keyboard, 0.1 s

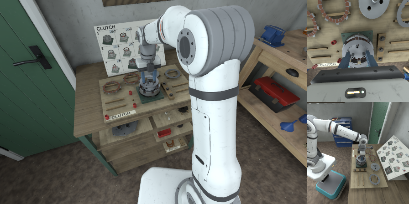R -24 454 552, 0 100 -1, 94 0 33, 48. Camera 569, 0 76 66, 100 0 0

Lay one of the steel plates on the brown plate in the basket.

> f7 z3
